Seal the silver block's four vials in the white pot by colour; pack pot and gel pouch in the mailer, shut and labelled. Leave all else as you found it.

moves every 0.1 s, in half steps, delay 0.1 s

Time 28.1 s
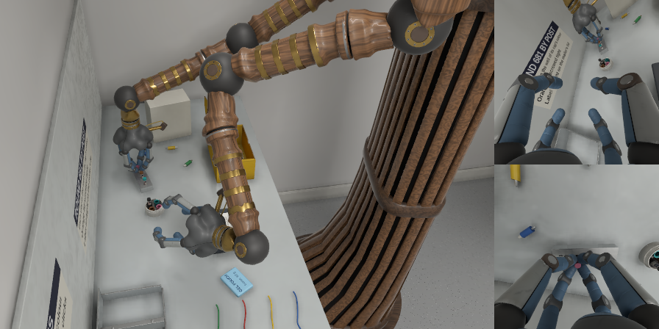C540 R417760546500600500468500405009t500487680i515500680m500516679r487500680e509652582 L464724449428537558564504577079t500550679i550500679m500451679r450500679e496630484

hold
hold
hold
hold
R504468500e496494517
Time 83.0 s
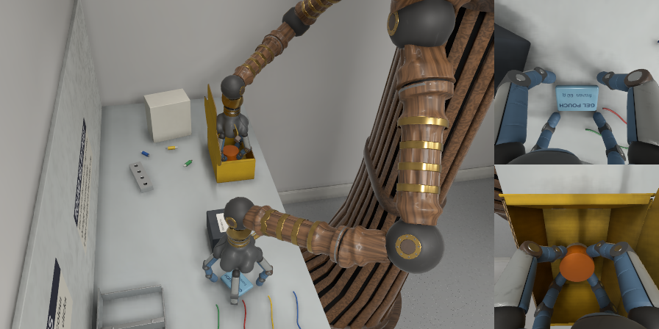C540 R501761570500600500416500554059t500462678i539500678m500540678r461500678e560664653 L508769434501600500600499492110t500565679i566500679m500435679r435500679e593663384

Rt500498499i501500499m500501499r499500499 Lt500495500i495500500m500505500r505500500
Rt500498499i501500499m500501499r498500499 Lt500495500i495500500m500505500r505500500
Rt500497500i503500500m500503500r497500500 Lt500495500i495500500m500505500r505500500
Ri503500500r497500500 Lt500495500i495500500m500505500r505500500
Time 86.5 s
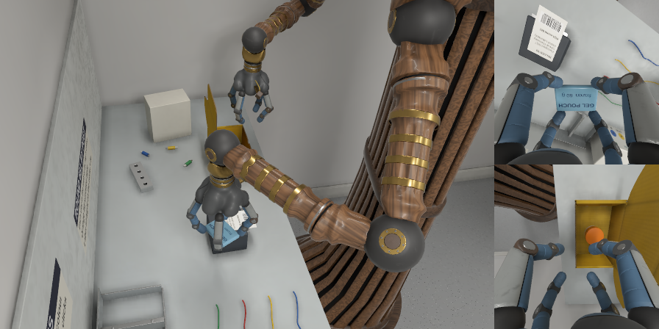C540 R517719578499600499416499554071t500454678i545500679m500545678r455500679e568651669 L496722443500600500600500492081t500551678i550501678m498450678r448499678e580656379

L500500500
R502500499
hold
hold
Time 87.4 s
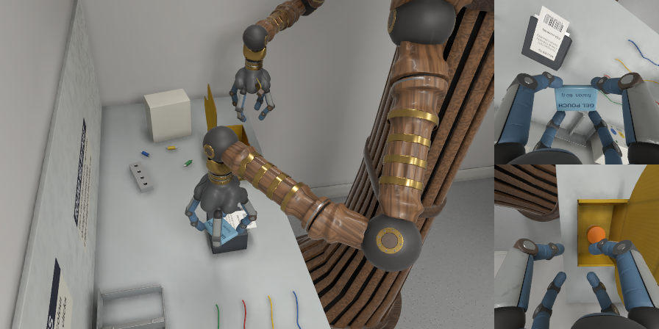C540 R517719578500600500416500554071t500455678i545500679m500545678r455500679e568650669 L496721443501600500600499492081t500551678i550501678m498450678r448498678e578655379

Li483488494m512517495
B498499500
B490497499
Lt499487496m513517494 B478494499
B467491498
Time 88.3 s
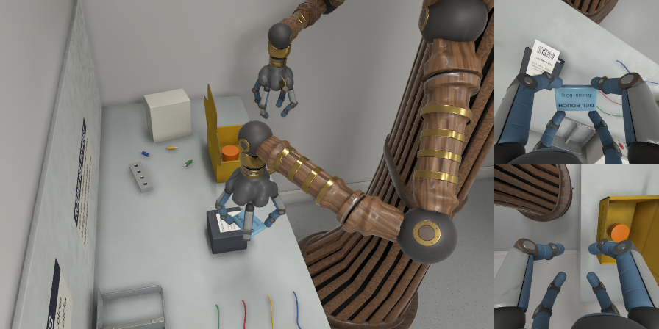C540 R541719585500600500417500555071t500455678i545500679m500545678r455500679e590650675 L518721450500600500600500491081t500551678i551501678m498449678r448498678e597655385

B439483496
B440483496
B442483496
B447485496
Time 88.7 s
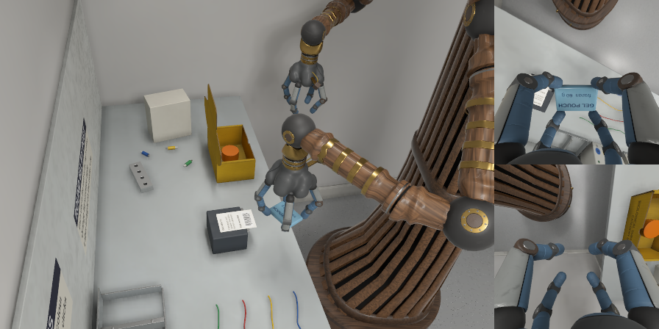C540 R569719594500600500417500556071t500454678i545500679m500545678r455500679e618650683 L544721459500600500600500490081t500551678i551501678m498449678r448498678e622656392

B454487497
B462489497
B472492498
B483495499
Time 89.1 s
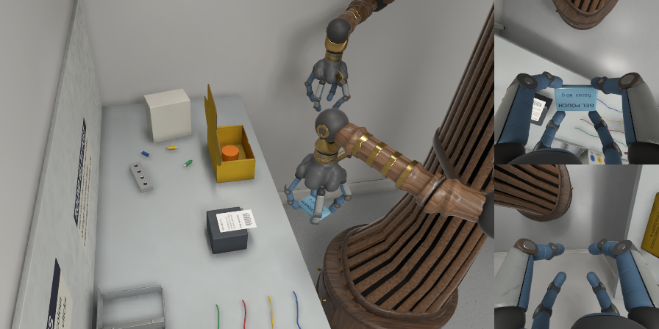C540 R589719600499600500418500557071t500454678i545500679m500545678r455500679e641650688 L563721465500600500599500489081t500551678i551501678m498449678r448498678e641656398

hold
hold
hold
hold
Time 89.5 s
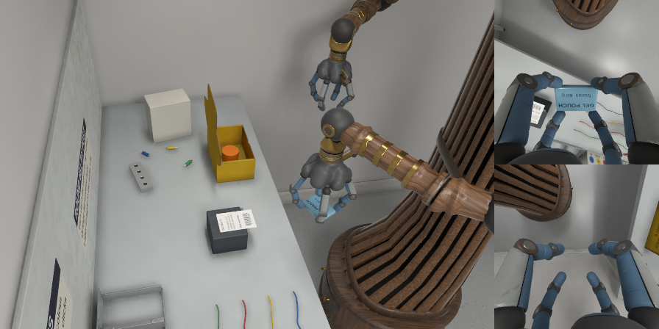C540 R591719600500600500418500557071t500455678i545500679m500545678r455500679e645650689 L565721466500600500599500489081t500551678i551501678m498449678r448498678e645656399

hold
hold
hold
hold
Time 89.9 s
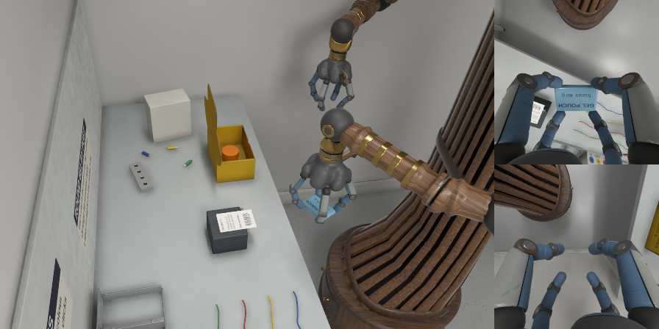C540 R592719600499600500418500557071t500454678i545500679m500545678r455500679e646650689 L566721466500600500599500489081t500551678i551501678m498449678r448498678e646655399

hold
hold
hold
R504508500e497510499 L504506500e498510501
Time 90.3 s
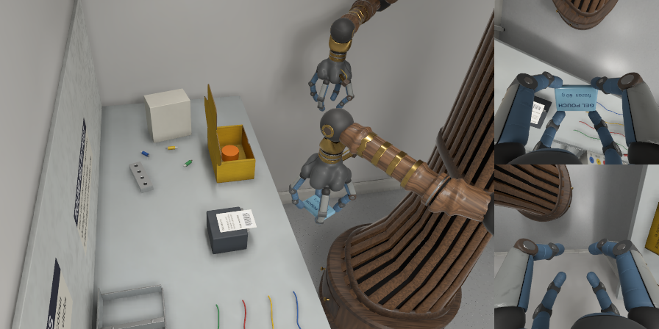C540 R591719600500600500418500557071t500455678i545500679m500545678r455500679e646650689 L565721466500600500599500489081t500551678i551501678m498449678r448498678e646656399

R504522500e497524499 L504522500e498524501
R503536501e499538498 L503536501e496536502
R501548502e499542498 L500546500e497542503
R500550500e499544498 L500550500e499544503
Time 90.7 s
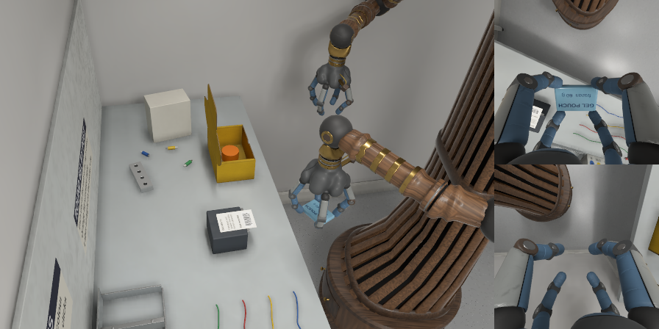C540 R592724600500600500418500557071t500455678i545500679m500545678r455500679e646655689 L566726466500600500599500489081t500551678i551501678m498449678r448498678e646660399

R502542499e499542498 L502542499e498542501
R504536498e498540501 L504536500e498540501
R504538500e498540501 L503538501e498540501
R503540501e499542498 L503540501e496540502
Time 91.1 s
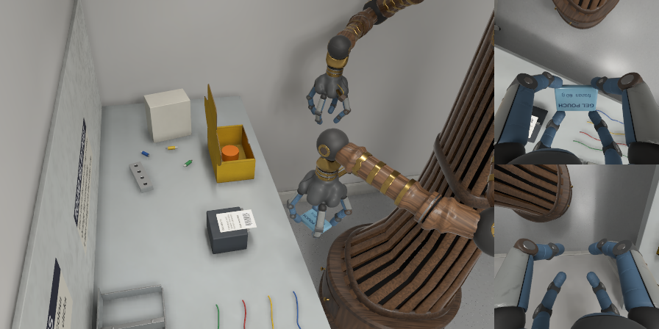C540 R592735600500600500418500557071t500455678i545500679m500545678r455500679e646664689 L565738466500600500599500489081t500551678i551501678m498449678r448498678e646670399

R501538502e497540499 L502538499e496540502
R500538500e497540499 L502536499e496540502
R502536499e497540499 L503534501e496540500
R503526501e496538500 L503524501e493538499
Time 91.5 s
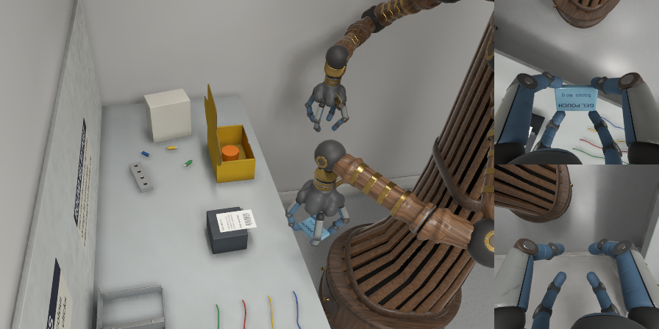C540 R591744600500600500418500557071t500455678i545500679m500545678r455500679e646673689 L565747466500600500599500489081t500551678i551501678m498449678r448498678e646678399

R503510501 L502510499
hold
hold
hold
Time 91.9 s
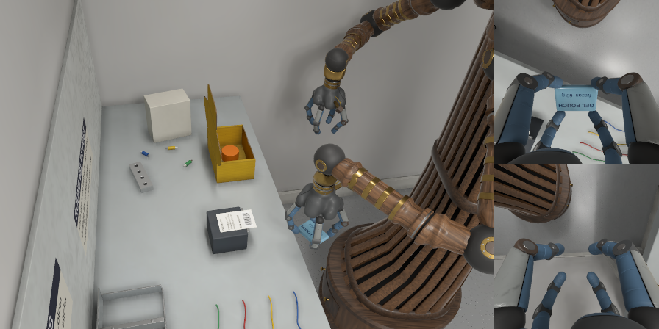C540 R591746600500600500418500557071t500455678i545500679m500545678r455500679e646678689 L565749465500600500599500489081t500551678i551501678m498449678r448498678e646683399

hold
R455488502t500501501i497500500m500499501r502500500 L475492548500506500500
R409474501t500507501i492500500m500493501r508500500 L447486592500512500500
R390470501t500511500i488500500m500488500r512500500e421492477 L436486610500514500500
R390470503t500513500i487500500m500487500r512500500e422484479 L438486611500514500500
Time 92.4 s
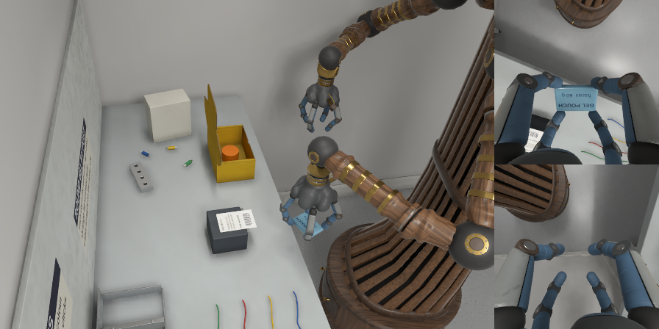C540 R582744600500600500418500557068t500456679i543500679m500544679r457500679e639678687 L560747475500600500599500485081t500551678i551501678m498449678r448498678e635685404

R395468503t500503499i496500499m500496499r503500499e425480477 L440482610501512502500
R399466502t500507497i490500496m500490496r510500496e427476476 L443482607499512503500
R399466503t500503500i497500500m500497500r504500500e430472478 L443482607501514502500e398484573
R396466507497498503500t500506499i493500498m500492498r507500498e434468478 L441482607502514504500e402478576
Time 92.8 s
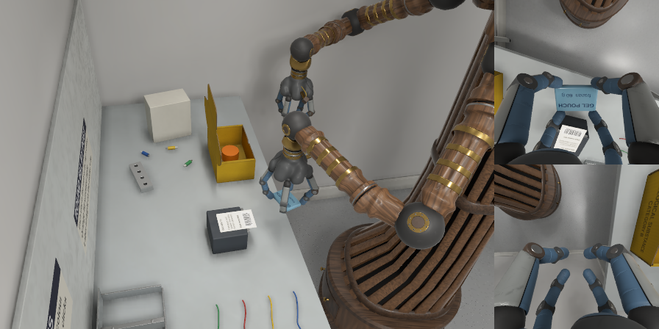C540 R557737600501600500418501557047t500466678i532500678m500533678r467500678e622674682 L545744499501600499597498475081t500551678i551501678m498449678r448498678e611685419

R399466512494490502500t500508497i488500495m500488495r511500495e441464484 L438482606502514504500e408474580
R402464520494480500500t500499501i501500501m500501501r498500501e445458488 L438484606502514504500e415472586
R408462528492468501500t500501499i497500499m500498499r503500499e451452492 L438484606502514504500e421468590
R411460531490458502500t500496503i508500504m500507504r493500504e456452494 L440482605502514504500e425464595
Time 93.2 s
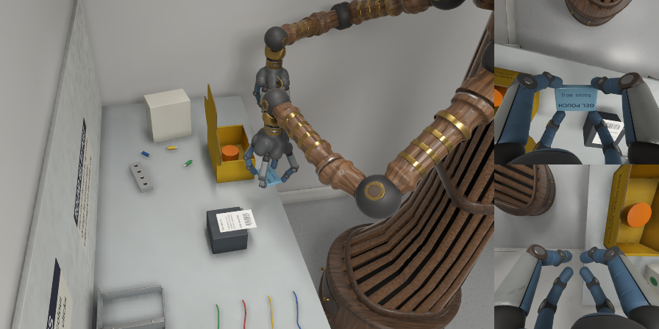C540 R535730603502600497414503551029t500474676i522500675m500522675r477500675e608665678 L532741522501600499594499465081t500551678i551501678m498449678r448498678e590680437

R413458535489456505500e460454493 L440480605503514501500e431460599
R413458537487456505500e460456488 L440482605503512501500e437456603
R414458538484456504500e458458483 L438482604502512504500e443454607
R413458537485456506500e455458476 L437482603502514504500e452452613
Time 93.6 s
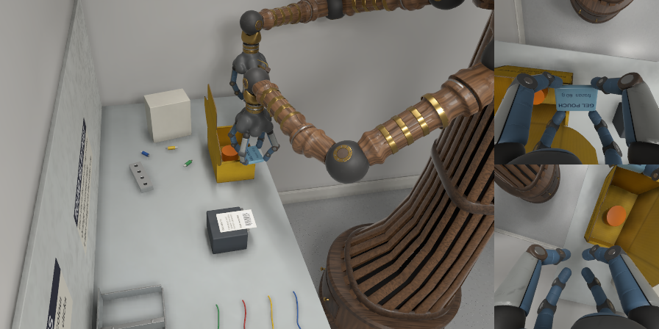C540 R514721610503599489402505520039t500470679i529500679m500529679r471500678e599655677 L518738546502600499590498456081t500551678i551501678m498449678r448498678e574671459

R413458537488456507500e450458469 L437482603502514504500e461448618
R421460533488458507500e450462463 L443482596502512504500e472450618
R453476518492474506500e466478471 L466486558503508503500e485468573
R488490503 L489492515
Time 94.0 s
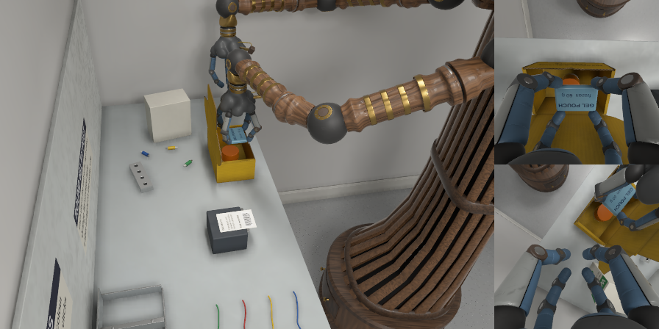C540 R495712618506598479401503486039t500470679i530500679m500529679r470500679e589645671 L505735569502600499585498447081t500551678i551501678m498449678r448498678e565660485

L500496494
hold
hold
L499498498501500502500
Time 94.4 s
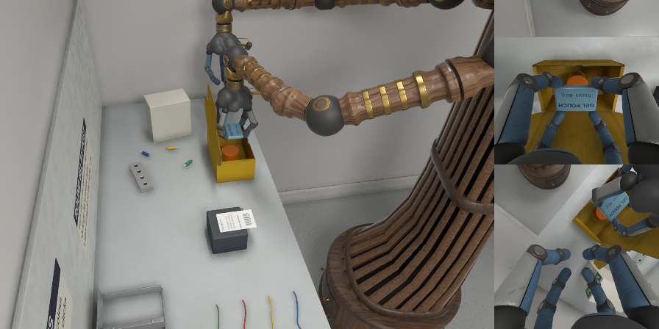C540 R493711619505597478402501482039t500470679i530500679m500529679r470500679e589644671 L503734572501600500584499446081t500551678i551501678m498449678r448498678e565659487

R500502500
R502500499
L503498497
hold
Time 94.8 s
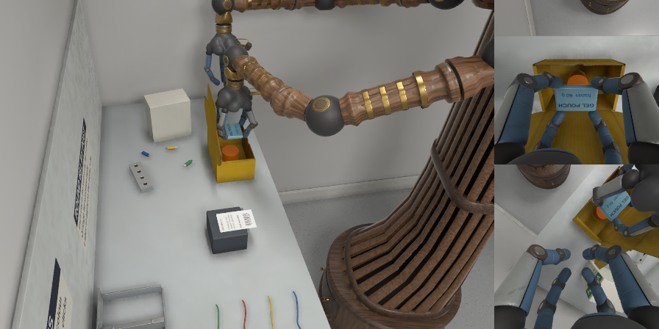C540 R493712619505597478402501482039t500470679i530500679m500529679r470500679e589645671 L503734572500600500584500446081t500551678i551501678m498449678r448498678e565659487

hold
hold
L498520494
L492542490
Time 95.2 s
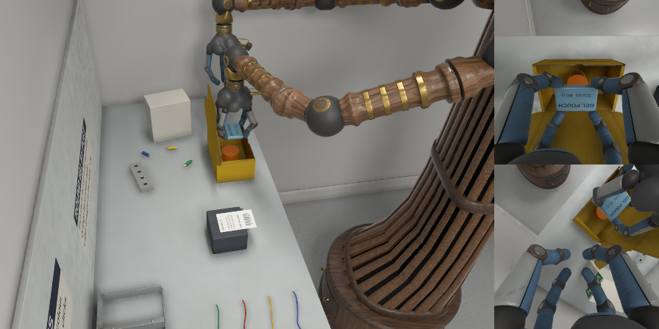C540 R493712619505597478402501482039t500470679i530500679m500529679r470500679e589645671 L503734572500600500584500446081t500551678i551501678m498449678r448498678e565659487

L494556492
L500556496
L504552498498500501500
L503544497
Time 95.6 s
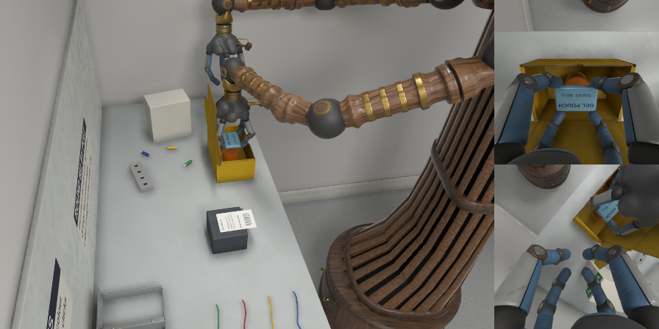C540 R493712619505597478402501482039t500470679i530500679m500529679r470500679e589645671 L501744571500600500584500446081t500551678i551501678m498449678r448498678e567663489

L504534498
L503524497
L503510497
L503502497
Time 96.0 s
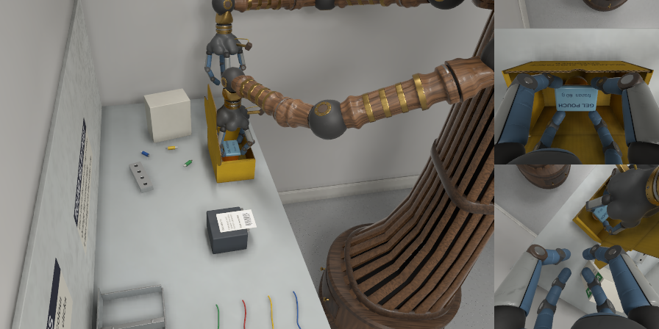C540 R493712619505597478402501482039t500470679i530500679m500529679r470500679e589645671 L501754571500600499584499446081t500551678i551501678m498449678r448498678e569666492

hold
hold
Lt499490497i487496496m504513496r514504496
Lt500497499i496497499m503504499r505503499
Lt500501500i501500500m500499500r499500500
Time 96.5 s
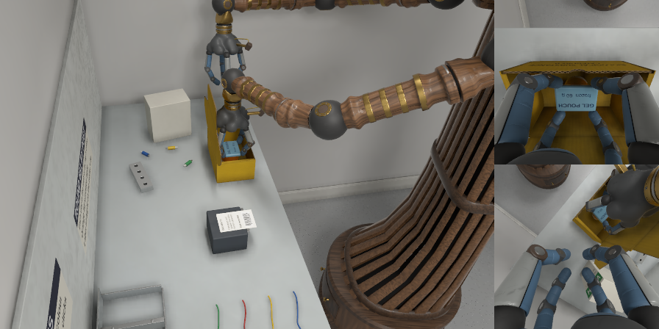C540 R493712619505597478402501482039t500470679i530500679m500529679r470500679e589645671 L501754571500600499584499446081t500551678i550502678m498449678r448498678e569666492

Lt500502500r499501500
Lt500502500i502499500m501498500r498501500
Lt500502500i503499500m501498500r498501500
Lt500503500i504499500m501497500r497502500
Lt500503500i504499500m501497500
Li504499500r497501500
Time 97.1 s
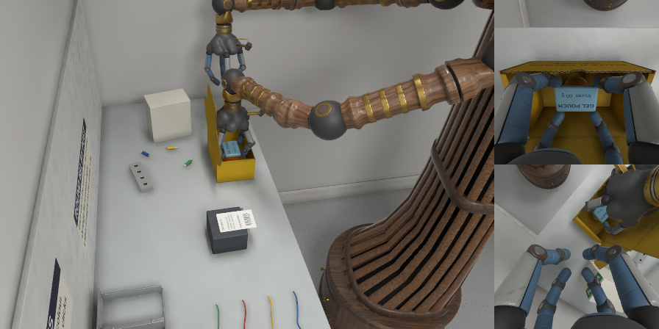C540 R493712619505597478402501482039t500470679i530500679m500529679r470500679e589645671 L501755570500600499584499446089t500555678i553501678m497446678r445498679e569666492

Lm501498500
Lt500499500i503500501
Lt500499500
Lm500501500
Li502501500
hold
hold
Lr500500499
L503496497
Li501501500r500499500
Lr500499500
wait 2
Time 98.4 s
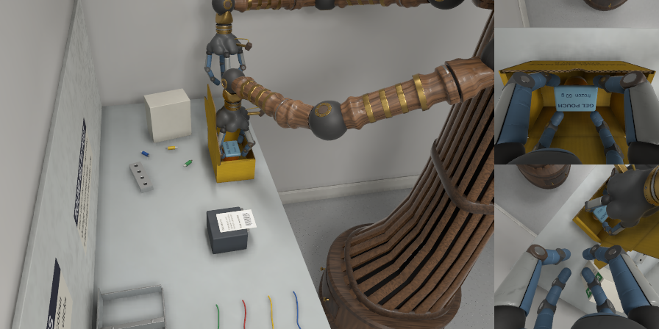C540 R493712619505597478402501482039t500470679i530500679m500529679r470500679e589645671 L501754570500600499584500446091t500555678i556501678m499445678r443499678e569666492

R492498492495466509500 L506464498t500495501i496500501m501505501r504501501e490482496
R483498485490430517500 L510428498t500490501i490499501m501510501r510502501e484474483
R481498480489418520500 L522410500503502501500t500488500i488499500m501511500r511502501e486476471
R481498482489418520500 L534408499504506500500t500487500i487499500m501513500r512501500e489482468
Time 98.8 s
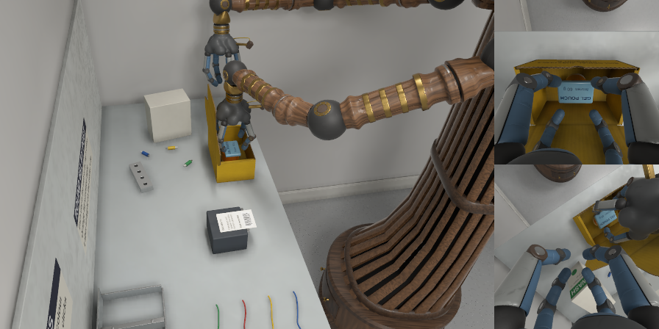C540 R490712617505597474413491451039t500470679i530500679m500529679r470500679e587644669 L503745571499600500584500446079t500549679i551500679m499450679r449500679e567663489

R481498482488418523500 L539400490506524500500t500487500i487500500m501513500r512500500e491480452
R480498484489420524500 L542392480510542502500t500488500i488500500m500512500r512500500e491476437
R480498483487420525500 L540390472513552505500t500494500i488500500m500507500r512500500e492474430
R480498483488420527500 L539390468513556505500t500495500i494500500m500506500r506500500e495472431
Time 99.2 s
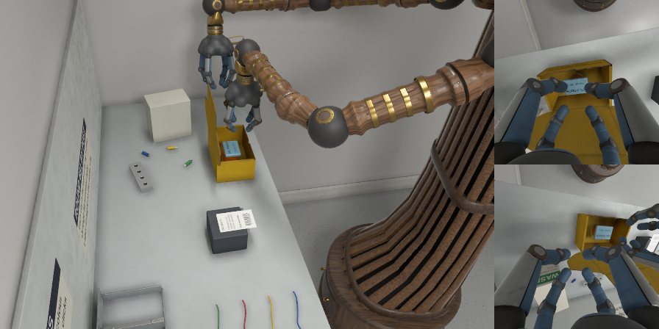C540 R486712614507595469461474412039t500470679i530500679m500529679r470500679e583643664 L511722568497600506570507429049t500533679i536500679m500465679r462500679e565660475

R481498482488422527500 L532400463513556505500i495500500m500505500r506500500e498474434
R482498484488424527500 L523412456514554507500t500496498i496500498m500505498r504500498e504476431
R480498484486426530500 L511430443513552510500t500499500i498500500m500502500r503500500
R480498484486426530500 L499450426512552512500i499500500
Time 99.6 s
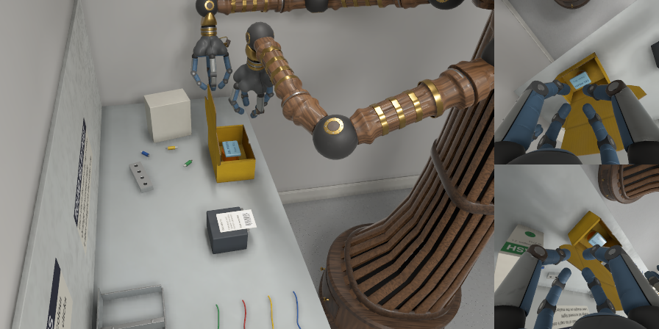C540 R481712610509593464515463408039t500470679i530500679m500529679r470500679e579642657 L516704562495599516539517410040t500530679i530500679m500470679r469500679e566655458

R482498484487426531500 L488468414512552512500
R483498481487428531500 L476488406512550512500
R485500485487434531500 L465504406511548515500e536506426
R491498489491458521500 L452522416512550519500e533508440
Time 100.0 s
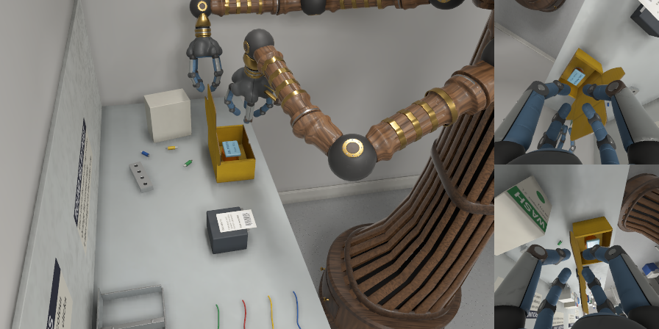C540 R476712606510590458574465442039t500470679i530500679m500529679r470500679e574642649 L512697542494596529495528404040t500530679i530500679m500470679r470500679e572655440

L440536430511552521500
R503498501501498502500 L428554452510552524500
L423566472510548524500
L446550486508532518500
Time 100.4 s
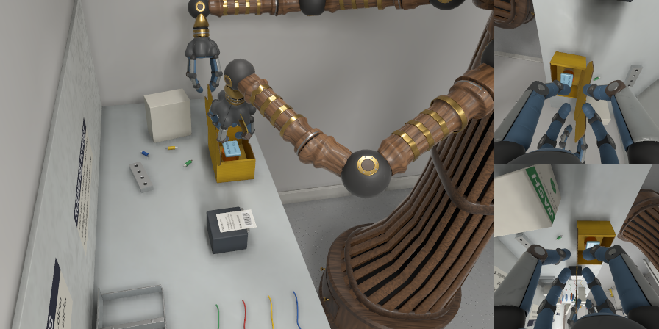C540 R475712606509590457583469453039t500470679i530500679m500529679r470500679e573641647 L497707529492591540454532417040t500530679i529500679m500470679r470500679e579658430

R504498500 L481518495
hold
hold
hold
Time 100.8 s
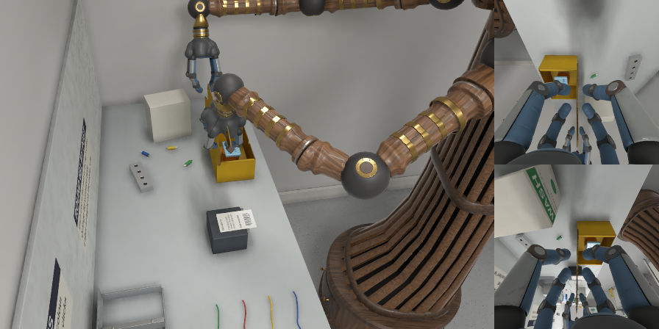C540 R475712606509590457583469453039t500470679i530500679m500529679r470500679e573641647 L492711527491590543445531423040t500530679i529500679m500470679r470500679e580661431

hold
R504498498 L501500502
R506496498 L499500503
L501500502
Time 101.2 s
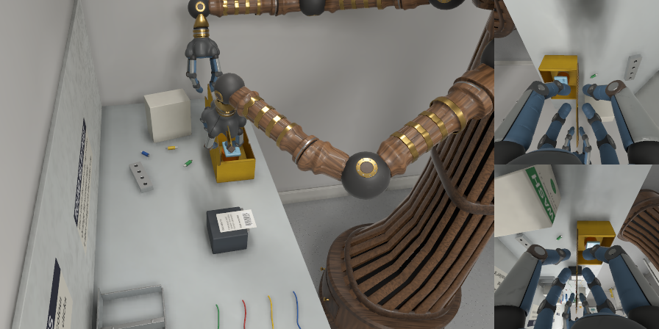C540 R475712606509590457583469453039t500470679i530500679m500529679r470500679e573641647 L492711528491590543445531423040t500530679i529500679m500470679r470500679e579661431

hold
hold
hold
R509516490t500505500i496500500m500496500r504500500 L501520508t500495500i495500500m500505500r505500500
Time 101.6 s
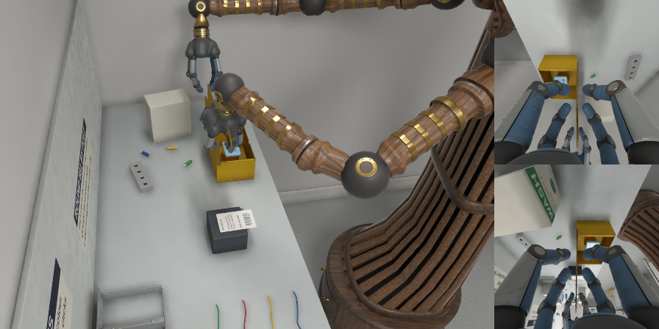C540 R475712606509590457583469453039t500470679i530500679m500529679r470500679e573642648 L492711528491590543445531423040t500530679i529500679m500470679r470500679e579661432

R513536479499500498500i495500500m500495500e496512476 L501540519500502500500t500494500m500506500r506500500
R512550473t500506500i495500500r505500500e494516470 L501550523t500494500i494500500m500506500
R510546476t500506500i495500500m500495500r505500500 L499548522t500494499i494500499m500506499r506500499
R509528485t500505500i495500500m500495500r505500500 L502530514t500494500i494500500m500506500r506500500e494506518
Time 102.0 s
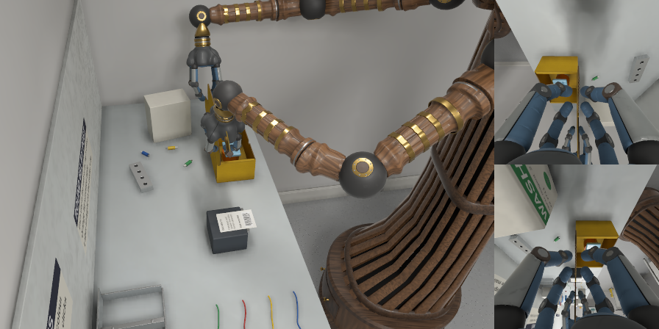C540 R476719602510590457582468453030t500475679i526500679m500525679r474500679e574644646 L492719531491590543444531423030t500524679i525500679m500475679r475500679e579664435

Rt500506500i495500500m500495500r505500500 L502506504t500494500i494500500m500506500r506500500
R506496498t500506500i494500500m500494500r505500500 Lt500495500i495500500m500506500r505500500
Rt500506500i494500500m500494500r505500500 Lt500494499i494500499m500506499r506500499
Rt500506500i494500500m500494500r505500500 Lt500494499i494500499m500506499r506500499
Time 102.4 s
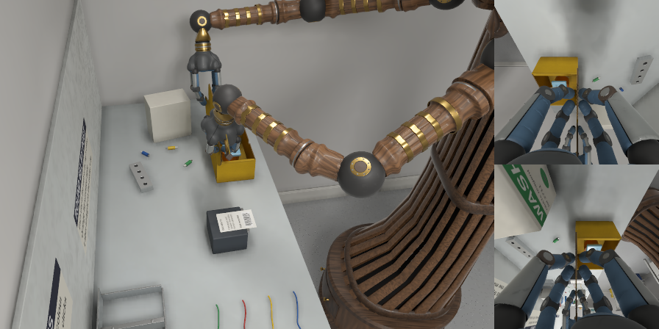C540 R477723600510590457582468453018t500482679i520500679m500520679r479500679e574646645 L491723533491590543444531423017t500518679i519500679m500481680r481500679e579664436

Rt500506500i494500500m500494500r505500500 Lt500494500i495500500m500506500r505500500
Ri494500500r506500500 Lt500500499i495500500m500505500r505500500
Rt500500499i499500499m500499499r506500500 Lt500498499i498500499m500502499r501500499
Rr506500499 Lt500494496i492500495m499508494r507500495
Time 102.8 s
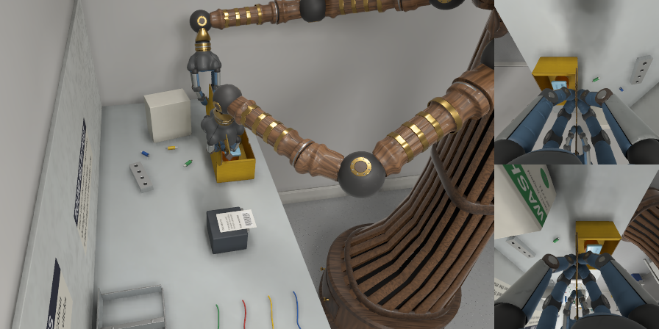C540 R477723600510590457582468453008t500487680i515500681m500515681r485500679e574646645 L491723533491590543444531423008t500514679i514500680m500486680r486500680e579664436

Rt500504498i495500498m500495498r502500499 Lt500488494i486501491m499514491r513499491
Rt500509496i488500495m500488495r507500495 Lt500487493i483501489m499517489r517499490
Rt500514494i481500491m500482491r513500491 Lt500488493
Rt500515492i479499488m500479488r518500489
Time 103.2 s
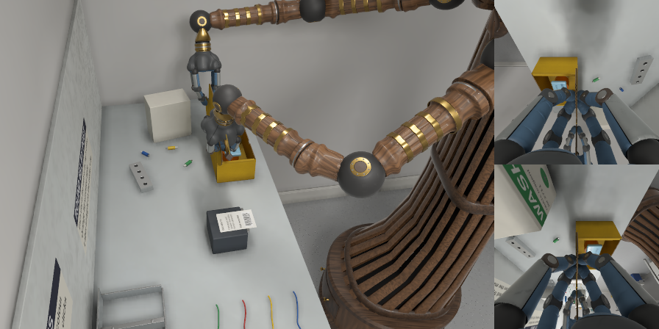C540 R477723600510590457582468453006t500488679i513501680m500513680r487500679e574646645 L491723533491590543444531423004t500512678i512499678m500488678r488500677e579664436

Lr515499491
Ri481498488m499481488
R504496500 L504496498
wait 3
R511498500500518500500 L509498501500484500500
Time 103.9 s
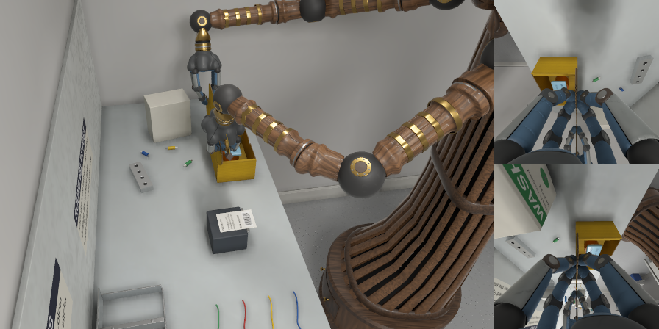C540 R477723600510590457582468453004t500489679i512501679m501513679r488500678e574646645 L491723533491590543444531423004t500512678i512499678m500488678r488500678e579664436

R518498501500534500500 L515498505500468500500i484503490
R522496501501538502500i481497489 L518496507501462502500
R520494500498538501500 L518496507501460502500
R519498499498538501500e533522536 L516498508500462500500
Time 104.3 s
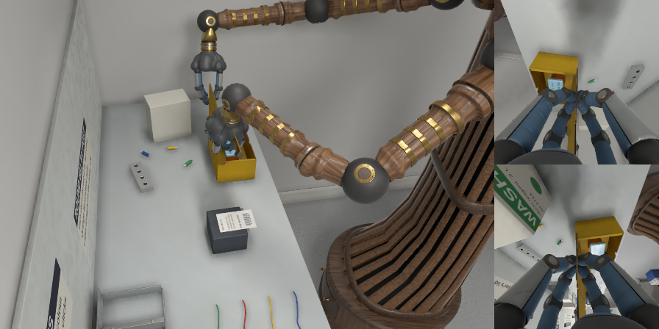C540 R479723600501590457572469437004t500489679i512501679m501513679r489500678e581652655 L493722533483590540460531414004t500512678i512500678m501488678r489500677e582668434

R518500497500538500500e531518532 L514500507500462500500
R517500495498538501500m497481489r516500490e531522528 L515500509500462500500m497516490r513499492
R518498492498538501500 L515500511501462502500
R518498492498538501500 L514498513501462502500
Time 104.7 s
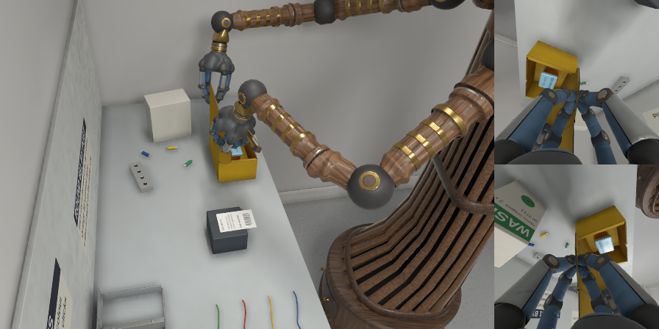C540 R482723600488590458551469419004t500489679i512500679m501512679r489500678e590657665 L496722535472590533487531406005t500512678i512500678m502488678r489500677e586673434

R518498492498538501500 L515498515501462502500
R518498490498538501500 L515500515499462503500
R519500488498538501500 L513500514499460503500e494514531
R517500489499538503500 L511500515501460502500
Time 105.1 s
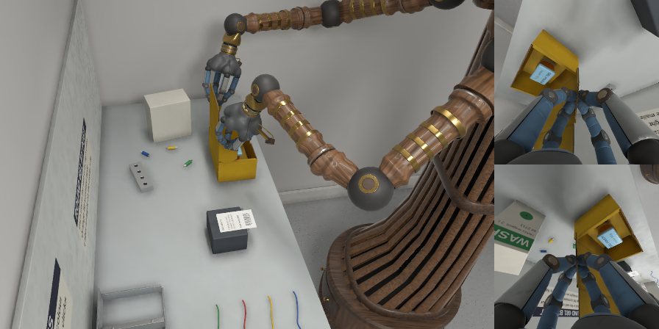C540 R485722599477590462529469409004t500489679i512500679m501512679r489500678e598662670 L498722537463589525510531406005t500512678i512500678m501488678r489500677e588678438

R516500487499538503500t501514492i481497488m496482489e519520503 L511502517501462502500m496516491
R516500487497538503500e515520500 L511502517500462504500
R515500485497538503500 L510500518500462504500
R515500485499538503500 L510500518502462504500
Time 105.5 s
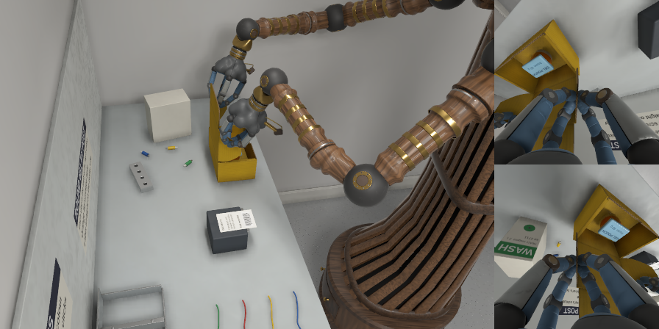C540 R488723597464589471498468405004t500489679i512501679m501512679r489500678e603667672 L500723540455588511540532414004t500512678i512500678m501488678r489501677e587681446

R515500485499538503500 L509502516500462504500
R515502485497538503500 L509504516500462506500
R515504485496538506500 L510504518501462508500
R515502483497534508500 L509502516501464508500
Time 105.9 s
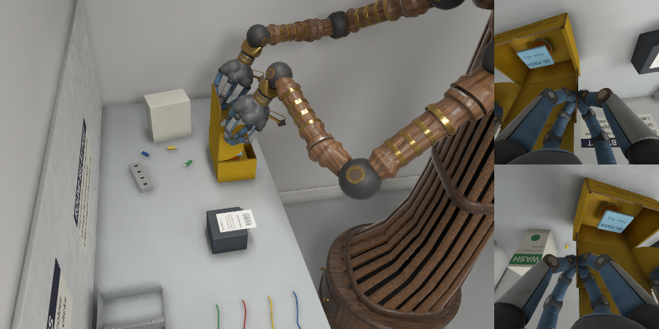C540 R490723595455587481472466410004t500489679i512501679m501512679r489500678e606674669 L501723543451587498562534430004t500512678i512500678m501488678r488501677e586685455

R515504485495530509500t501514492i481496489 L509504516500470511500e493504540
R520510491494518518500 L517510515497484519500
R530518498496506526500e569552504 L526516511494494526500
R536522502494500533500 L534522508492500534500
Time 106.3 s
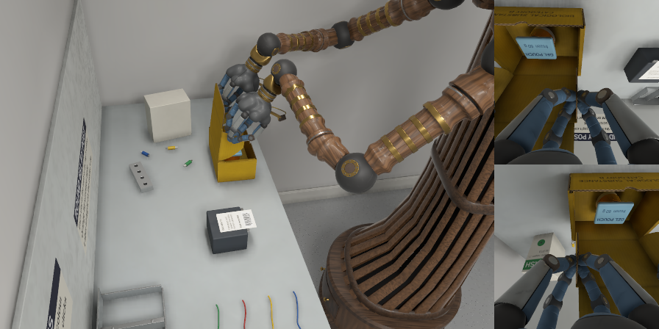C540 R493724593444582488457459420004t500489679i512501679m500512679r488500678e613683666 L503724546444582487572541444004t500512678i512500678m500488678r488501678e586687462

R536524504494498537500 L535526505491502536500t501488493i485503491
R533528506492498538500t501514492i481495489 L535528505491502536500
R529532507492500538500 L532532504491500536500e528522495
R526534506494500537500e606554473 L529536501490500539500e523518497
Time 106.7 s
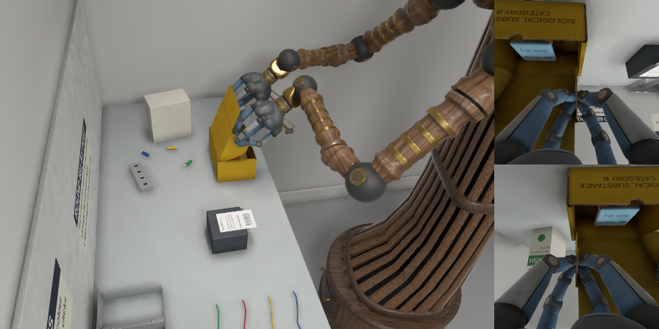C540 R499729594425564484469445423004t500489679i512501679m500512679r488500678e636697666 L509729548425564483560555442004t500512678i512500678m500488678r488501678e594694461

R524534505494498537500e591534483 L526536500490502539500e521516498
R522538506495496539500e584530478 L524538501490504537500e516514502
R522536506497496538500e577532466 L522538500489504535500
R515524500497498525500t501514492i481494488m496482489e546522470 L514526498490502524500
